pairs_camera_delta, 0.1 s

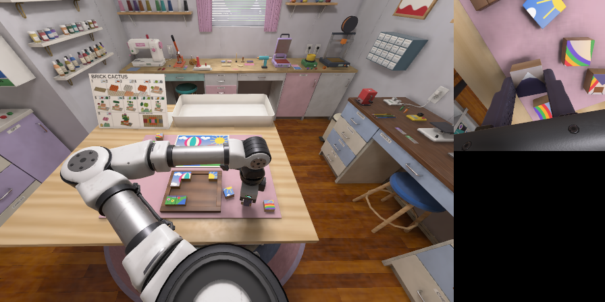R 71 162 551, 0 70 71, 20 -70 69, 35. Base. Camera 579, 0 -71 -71

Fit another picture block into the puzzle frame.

position x=-59 y=-18 z=+2 rotation rx=+0.0 ry=+11.6 rz=+11.7 grip=-5 | base forward=+0 left=+0 turn_left=+0.0
